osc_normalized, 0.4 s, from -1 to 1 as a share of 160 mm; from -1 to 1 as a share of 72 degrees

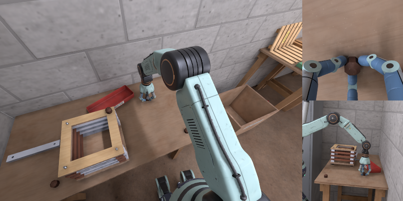R 567 107 16, 1 0 -100, 59 80 0, 25, tips 0 -21 146, 18 10 146, -18 10 146. Base. Head -13 53. Camera 47 194 681, 59 -13 -80, -22 -98 0

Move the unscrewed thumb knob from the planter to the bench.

[-0.001, 0.000, 0.049, 0.000, 0.000, 0.000, 0.39, 0.000, -0.064, 0.005, 0.056, 0.038, 0.005, -0.060, 0.038, 0.008, 0.000, 0.000, 0.000, 0.000, 0.000]
